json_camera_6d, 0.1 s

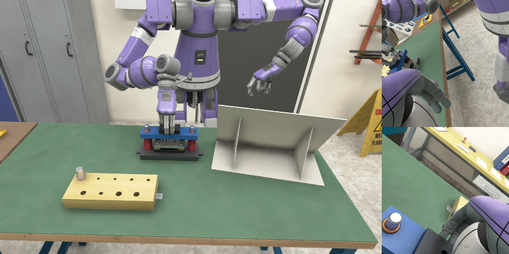R -76 2 928, -5 83 56, 0 56 -83, 37, tips 15 18 124, 24 70 125, 6 70 125, -10 43 56. L 305 -156 1148, -3 84 54, 97 -11 22, 59, tips 15 -10 125, 24 -83 126, 6 -84 125, -10 -40 66. Base. Camera 632, 3 -84 -55
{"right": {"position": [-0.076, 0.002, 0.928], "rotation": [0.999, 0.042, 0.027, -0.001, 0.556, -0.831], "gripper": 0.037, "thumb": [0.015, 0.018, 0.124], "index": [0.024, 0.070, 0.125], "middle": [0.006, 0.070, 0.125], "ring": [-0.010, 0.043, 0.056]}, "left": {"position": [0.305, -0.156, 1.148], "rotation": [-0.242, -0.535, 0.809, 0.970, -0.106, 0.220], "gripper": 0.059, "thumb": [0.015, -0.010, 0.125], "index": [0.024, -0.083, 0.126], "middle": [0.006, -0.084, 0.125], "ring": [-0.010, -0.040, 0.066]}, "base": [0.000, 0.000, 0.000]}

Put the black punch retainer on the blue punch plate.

{"right": {"position": [-0.076, -0.010, 0.920], "rotation": [0.999, 0.042, 0.027, -0.001, 0.556, -0.831], "gripper": 0.038, "thumb": [0.015, 0.017, 0.124], "index": [0.024, 0.071, 0.125], "middle": [0.006, 0.071, 0.125], "ring": [-0.010, 0.043, 0.056]}, "left": {"position": [0.305, -0.157, 1.148], "rotation": [-0.242, -0.535, 0.810, 0.970, -0.106, 0.220], "gripper": 0.059, "thumb": [0.015, -0.010, 0.125], "index": [0.024, -0.083, 0.126], "middle": [0.006, -0.084, 0.125], "ring": [-0.010, -0.040, 0.065]}, "base": [0.000, 0.000, 0.000]}
